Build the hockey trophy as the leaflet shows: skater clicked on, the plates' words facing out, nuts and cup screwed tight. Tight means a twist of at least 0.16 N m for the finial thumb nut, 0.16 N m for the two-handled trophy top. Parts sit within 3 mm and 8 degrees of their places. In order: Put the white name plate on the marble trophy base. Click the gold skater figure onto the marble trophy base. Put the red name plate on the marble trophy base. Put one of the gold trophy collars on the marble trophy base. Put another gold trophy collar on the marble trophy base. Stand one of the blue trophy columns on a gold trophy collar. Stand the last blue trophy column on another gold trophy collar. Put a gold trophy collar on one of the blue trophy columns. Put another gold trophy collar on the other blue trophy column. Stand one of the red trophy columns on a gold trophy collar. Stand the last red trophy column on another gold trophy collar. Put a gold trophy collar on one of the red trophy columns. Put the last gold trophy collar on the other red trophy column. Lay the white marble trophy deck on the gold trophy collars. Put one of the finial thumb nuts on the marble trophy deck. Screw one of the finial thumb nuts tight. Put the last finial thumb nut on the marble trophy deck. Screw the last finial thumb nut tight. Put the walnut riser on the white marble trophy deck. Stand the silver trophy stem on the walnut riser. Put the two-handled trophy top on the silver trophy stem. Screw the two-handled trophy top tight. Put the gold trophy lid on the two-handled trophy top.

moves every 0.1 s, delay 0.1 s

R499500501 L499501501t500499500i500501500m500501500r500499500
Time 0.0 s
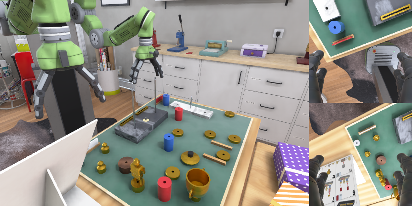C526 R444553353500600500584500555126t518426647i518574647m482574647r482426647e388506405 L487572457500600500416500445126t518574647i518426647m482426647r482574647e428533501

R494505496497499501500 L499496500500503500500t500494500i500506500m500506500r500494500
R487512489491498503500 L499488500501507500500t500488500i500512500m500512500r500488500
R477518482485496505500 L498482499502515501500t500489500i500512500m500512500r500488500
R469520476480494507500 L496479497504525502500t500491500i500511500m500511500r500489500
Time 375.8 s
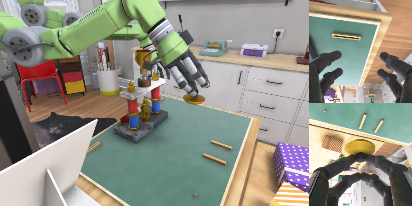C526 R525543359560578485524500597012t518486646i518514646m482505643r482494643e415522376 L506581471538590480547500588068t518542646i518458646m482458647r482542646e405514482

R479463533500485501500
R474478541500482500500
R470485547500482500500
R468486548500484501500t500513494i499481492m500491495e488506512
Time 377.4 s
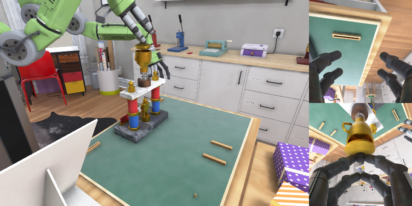C526 R490519406560579515476500597013t518486646i518515646m482506643r482493643e399525389 L506581471538590480547500588068t518542646i518458646m482458647r482542646e405514482

R498501500501500500500t500508497i499490496r500502499
R499502499503500499500i499490496
R500504499504500499500i498490496
R499506499t500507497i498491497r500502500
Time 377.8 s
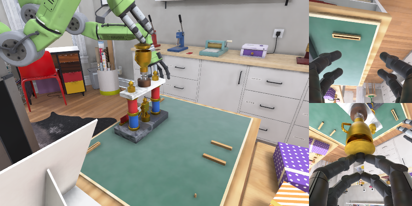C526 R490520406560578517476498597013t518486647i518515646m482507644r482493643e398526388 L506581471538590480547500588068t518542646i518458646m482458647r482542646e405514482

R499507500501500499500i498491497
R499508500i498491497r500501500
R498507500i498491496
R498504500i498491496
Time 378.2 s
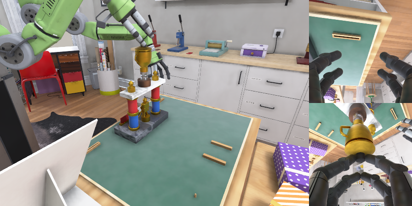C526 R490523406561577518476496597013t518486646i518515646m482507644r482493644e397528387 L506581471538590480547500588068t518542646i518458646m482458647r482542646e405514482

Ri498491497
Ri498491497
Ri498490497
R499501500t500505498i498493497
Rt500502500i499497500m500499500
Rt500499500i500501500m500501500r500499500
Rt500499500i500501500m500502500r500498500
Rt500498500i500502500m500502500r500497500
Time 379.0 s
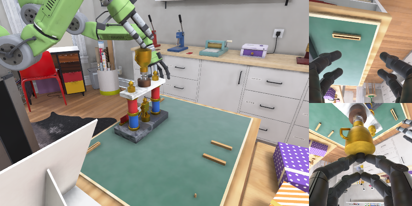C526 R490523406561577518476496597016t518484647i518517647m482508644r482492644e396528387 L506581471538590480547500588068t518542646i518458646m482458647r482542646e405514482

Rt500498500i500503500m500503500r500497500
Rt500494500i500506500m500508501r500492501
Rt500488500i500511500m500515502r500485502
Rt500485500i500515500m500520502r500480502
Rt500484500i500517500m500522502r500478502
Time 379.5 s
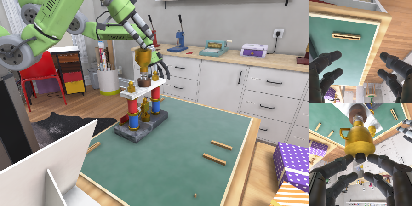C526 R490523406561577518476496597028t518478647i518522647m482515645r482484645e396528387 L506581471538590480547500588068t518542646i518458646m482458647r482542646e405514482

Ri500511500m500516501
hold
hold
hold
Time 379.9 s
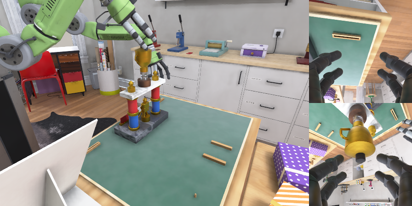C526 R490523406561577518476496597059t518463647i518537647m482536647r482464647e396528387 L506581471538590480547500588068t518542646i518458646m482458647r482542646e405514482

Rm500501500r500499500
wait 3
R498500499
R494496495500499500500
R490492491499496501500
R489493486499490502500
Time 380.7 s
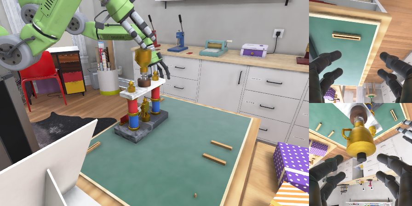C526 R489522405560577519474496597060t518462647i518538647m482538647r482462647e396528387 L506581471538590480547500588068t518542646i518458646m482458647r482542646e405514482

R489498480499485503500
R487507468499483502500
R484516456499482500500
R482521447499482499500
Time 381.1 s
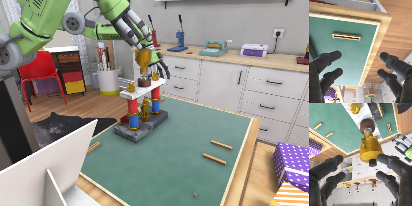C526 R484523394553579530453497588060t518462647i518538647m482538647r482462647e395526381 L506581471538590480547500588068t518542646i518458646m482458647r482542646e405514482

R481524444500482500500
R480525445498483501500
R479525446496485503500
R479525447494487505500
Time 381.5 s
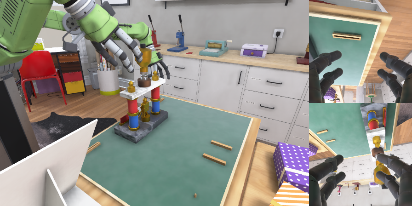C526 R476533370543580542432499573060t518462647i518538647m482538647r482462647e391528370 L506581471538590480547500588068t518542646i518458646m482458647r482542646e405514482

R480525449492488506500
R481523455492489507500
R483519463492490506500
R489515477493492504500
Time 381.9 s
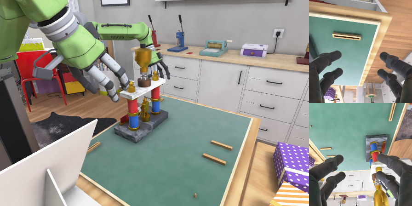C526 R468543348528587540419499559060t518462647i518538647m482538647r482462647e392524362 L506581471538590480547500588068t518542646i518458646m482458647r482542646e405514482

R494511489496494502500
R497506497498497501500
hold
hold
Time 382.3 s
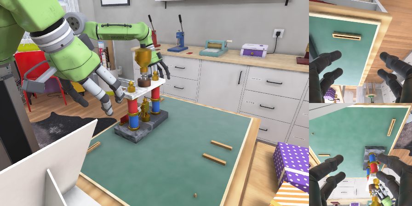C526 R466547343523590538415500553060t518462647i518538647m482538647r482462647e393522359 L506581471538590480547500588068t518542646i518458646m482458647r482542646e405514482

R499500501
hold
hold
hold
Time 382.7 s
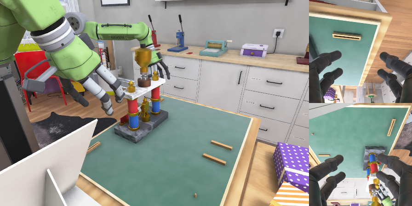C526 R466547343523590538415500553060t518462647i518538647m482538647r482462647e393522359 L506581471538590480547500588068t518542646i518458646m482458647r482542646e405514482

hold
hold
hold
R499500501
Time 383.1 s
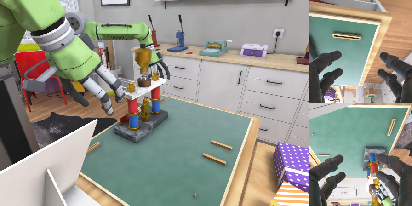C526 R466547343523590538415500553060t518462647i518538647m482538647r482462647e393522359 L506581471538590480547500588068t518542646i518458646m482458647r482542646e405514482

done
